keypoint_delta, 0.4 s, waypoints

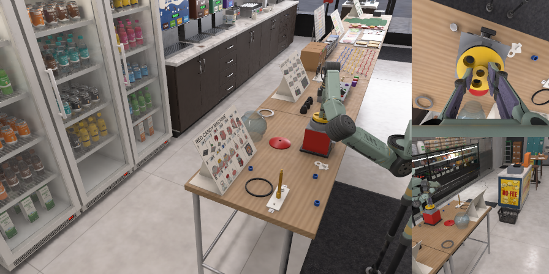R 603 768 1442, 1 100 0, -25 0 -97, 30. Base. Camera 998, -2 53 85, 100 3 0

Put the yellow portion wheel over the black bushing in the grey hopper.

R501513499496501492501501512 B500500500
